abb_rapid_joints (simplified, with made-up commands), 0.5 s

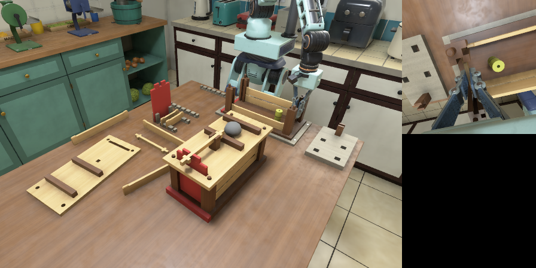R joints -46 50 1 84 -1 47 47, 426 417 92, 0 0 -100, 1 -100 0, 7. Torso joints 393. Base. Camera 1339 662 625, -62 -50 -60, -63 77 0
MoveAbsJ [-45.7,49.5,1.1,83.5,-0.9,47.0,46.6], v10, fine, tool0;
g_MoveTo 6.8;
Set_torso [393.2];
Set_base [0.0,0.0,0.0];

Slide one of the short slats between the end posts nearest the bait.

MoveAbsJ [-45.8,53.5,1.0,83.1,-0.9,43.3,46.7], v80, fine, tool0;
g_MoveTo 0.2;
Set_base [0.0,0.2,0.0];
